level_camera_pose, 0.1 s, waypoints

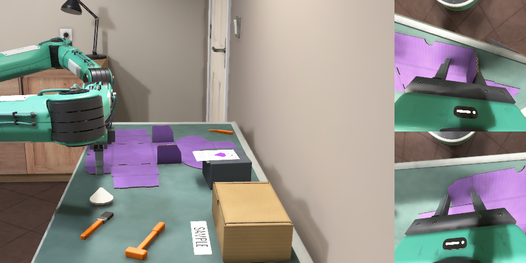R -268 491 1271, -2 100 5, -18 -5 98, 51. L -304 491 1479, 2 100 -8, -17 8 98, 51. Base. Camera 518, 0 29 96, 100 -2 0
R433623568498600505482495598051 L424623620502600492483508598051 B500500500

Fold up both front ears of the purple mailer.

R433621570500600495482505598050 L424624619503599490483511598050
